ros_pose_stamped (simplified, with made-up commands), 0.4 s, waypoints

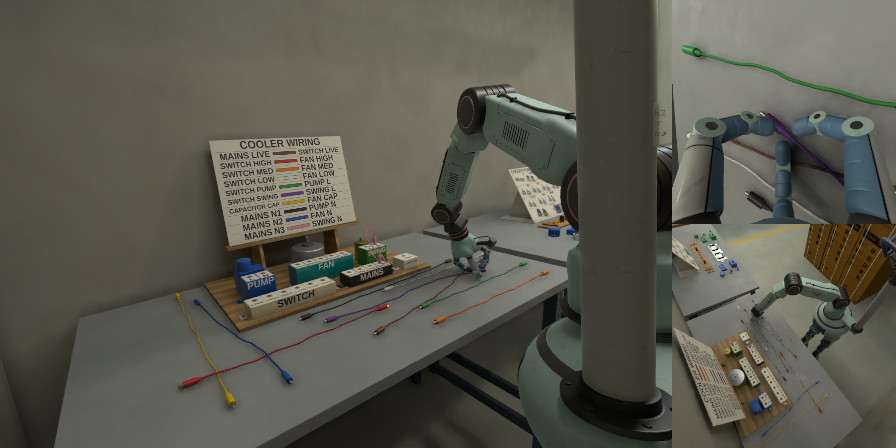R 454 -380 805, -15 -46 -88, 28 83 -48, 21, tips 0 -20 133, 17 8 132, -16 8 132. Base. Camera -175 567 1227, 82 -53 -22, -55 -83 -6
pose: {position: {x: 0.4543, y: -0.3800, z: 0.8048}, orientation: {x: -0.154, y: -0.957, z: 0.244, w: 0.037}}
gripper: {position: 0.0212}
thumb: {thumb_x: 0.0000, thumb_y: -0.0195, thumb_z: 0.1326}
index: {index_x: 0.0165, index_y: 0.0082, index_z: 0.1317}
middle: {middle_x: -0.0160, middle_y: 0.0080, middle_z: 0.1318}
base: {forward: 0.0000, left: 0.0000, turn_left: 0.000}

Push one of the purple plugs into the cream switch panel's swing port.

pose: {position: {x: 0.4537, y: -0.3806, z: 0.8011}, orientation: {x: -0.153, y: -0.957, z: 0.245, w: 0.040}}
gripper: {position: 0.0088}
thumb: {thumb_x: 0.0000, thumb_y: -0.0133, thumb_z: 0.1326}
index: {index_x: 0.0091, index_y: 0.0057, index_z: 0.1326}
middle: {middle_x: -0.0099, middle_y: 0.0054, middle_z: 0.1326}
base: {forward: 0.0000, left: -0.0001, turn_left: 0.000}
